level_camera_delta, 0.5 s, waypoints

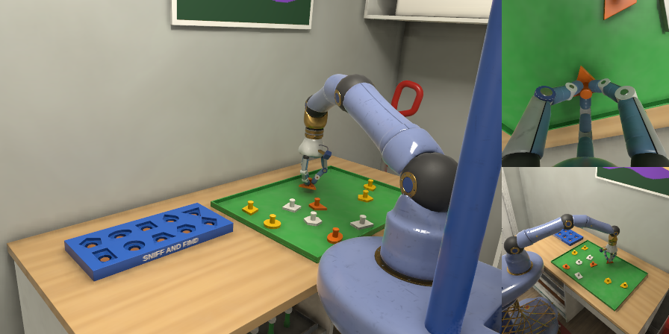R 221 503 1370, 0 100 1, -99 0 13, 11, tips 0 -12 146, 12 7 146, -12 7 146. Base. Camera 553, 2 32 95, 100 -5 0

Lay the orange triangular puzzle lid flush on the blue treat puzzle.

R420469449500497499489t500506497i493495496m506497497 B500500500
